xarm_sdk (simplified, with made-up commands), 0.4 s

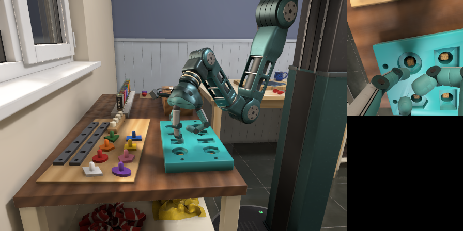R 426 195 879, 11 13 -99, -65 -74 -17, 9, tips 0 0 153, 17 10 112, -17 10 113. Base. Camera 517 827 1154, -10 -95 -31, -99 11 1
arm.set_servo_cartesian([425.7, 194.8, 879.1, -170.1, 0.4, -41.5])
arm.set_gripper_position(54)
arm.move_thumb(0.0, 0.2, 152.9)
arm.move_index(16.9, 9.7, 112.3)
arm.move_middle(-16.9, 9.7, 112.9)
base.move(0.0, 0.0, 0.0)

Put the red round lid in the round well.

arm.set_servo_cartesian([425.9, 193.7, 843.6, -169.8, -0.3, -41.0])
arm.set_gripper_position(55)
arm.move_thumb(0.0, -0.7, 153.4)
arm.move_index(16.8, 10.1, 112.2)
arm.move_middle(-17.0, 9.7, 112.8)
base.move(0.1, 0.0, 0.0)
